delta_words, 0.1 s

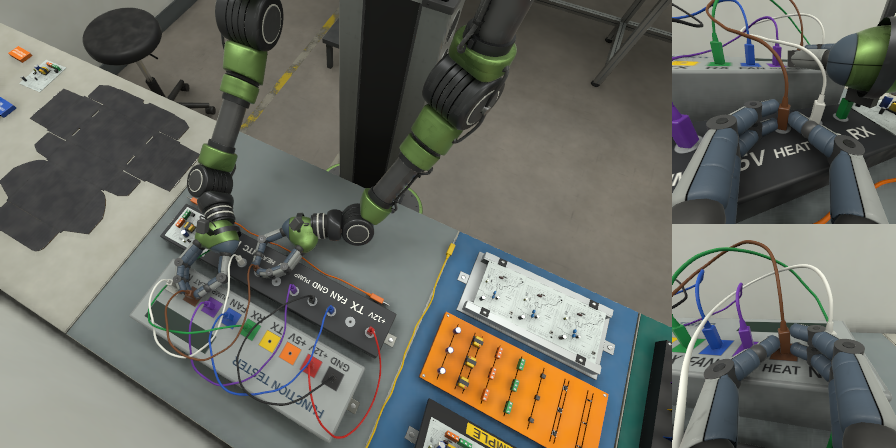R -292 694 177, -33 9 -94, -94 -4 33, 10, tips 0 -13 144, 12 15 146, -12 14 146. L -173 744 241, -75 8 -65, -66 1 75, 9, tips 0 13 143, 12 -14 147, -12 -13 147. Base. Camera 796, -1 91 42, 100 1 0

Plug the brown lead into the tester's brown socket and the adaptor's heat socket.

R right 1 up 2 away 5 tipaway 0 open 13t500491503i500505501m500505500 L right 4 away 2 tipaway 1 open 4t500502499i500499499m500497499 B500500500
